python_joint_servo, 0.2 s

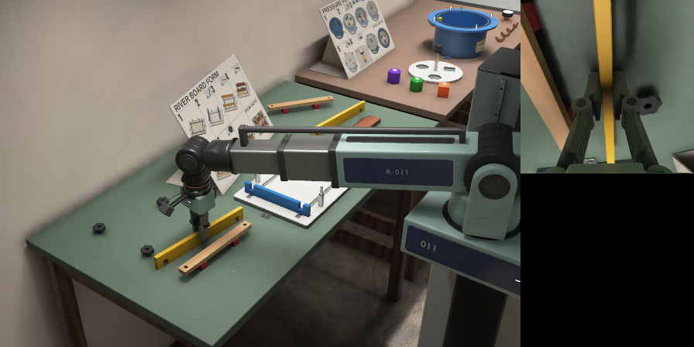R joints 71 82 94 94 0 -82 117, 260 -607 29, 0 0 -100, -14 -99 0, 11. Torso joints 655. Base. Camera 1165 264 994, -67 -51 -54, -59 80 -1
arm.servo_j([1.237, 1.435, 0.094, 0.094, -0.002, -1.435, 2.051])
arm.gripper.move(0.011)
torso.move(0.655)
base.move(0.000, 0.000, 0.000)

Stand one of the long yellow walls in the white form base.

arm.servo_j([1.240, 1.462, 0.092, 0.092, -0.002, -1.461, 2.043])
arm.gripper.move(0.000)
